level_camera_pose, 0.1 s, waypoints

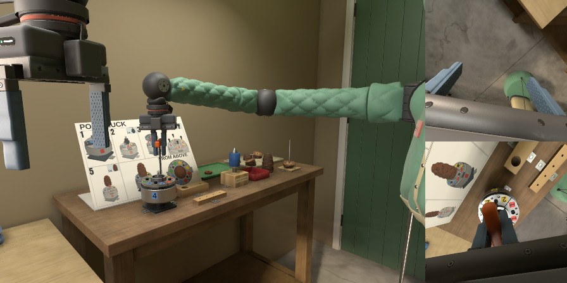R -172 175 911, 1 100 0, 100 -1 -1, 15. L -169 55 326, 0 100 0, 30 0 95, 110. Base. Camera 350, 0 16 99, 100 1 0
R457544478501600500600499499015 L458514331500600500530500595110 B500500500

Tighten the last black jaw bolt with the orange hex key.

R457544478500600500587500450006
